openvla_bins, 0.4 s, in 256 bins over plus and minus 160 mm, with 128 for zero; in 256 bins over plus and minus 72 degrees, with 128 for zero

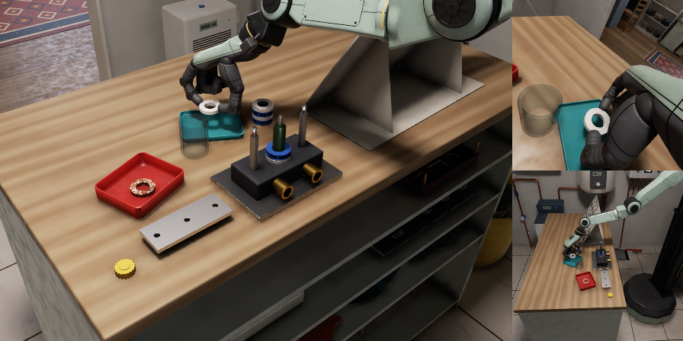R -92 -123 1096, -13 87 47, -86 -33 39, 23, tips 23 27 129, 22 85 131, 8 53 82, -13 49 72. Camera 628, 2 -78 -62

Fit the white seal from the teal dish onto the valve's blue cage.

129 110 114 128 128 128 44 128 128 128 128 128 128 128 128 128 128 128 128
